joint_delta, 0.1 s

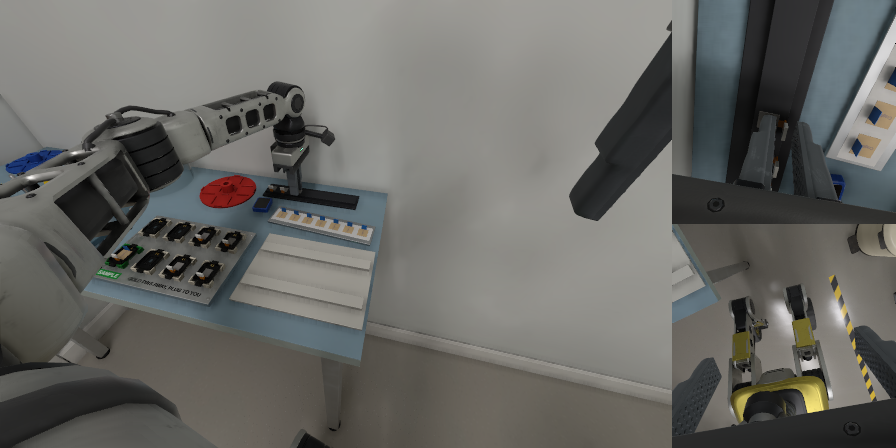R joints 140 34 -89 112 -41 100 -98, 267 -97 334, 0 0 -100, 0 -100 0, 110. L joints 81 40 -79 53 82 -90 -67, 571 361 33, -1 0 -100, -98 -19 1, 15. Torso joints 327. Base. Head 25 42. Camera 116 35 407, 67 31 -67, 42 -91 0

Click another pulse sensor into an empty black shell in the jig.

L499505500510497504506485 B500500500
